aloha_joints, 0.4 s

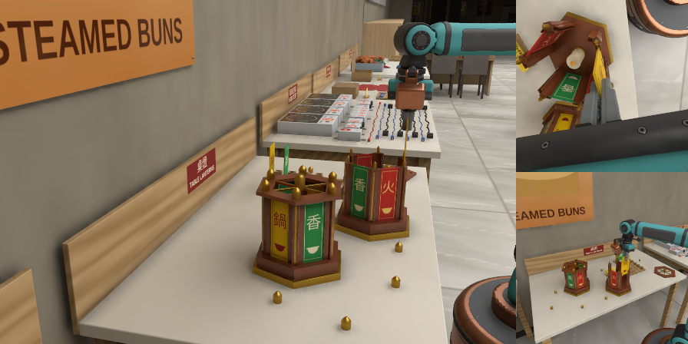R joints -26 -12 101 0 91 -68, 485 205 295, 0 0 -100, -100 -7 0, 2. Camera 417 1602 580, 32 -90 -29, -94 -33 0
[-0.451, -0.207, 1.770, -0.001, 1.580, -1.185, 0.02]

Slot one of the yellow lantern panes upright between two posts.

[-0.452, -0.208, 1.915, -0.001, 1.436, -1.183, 0.00]
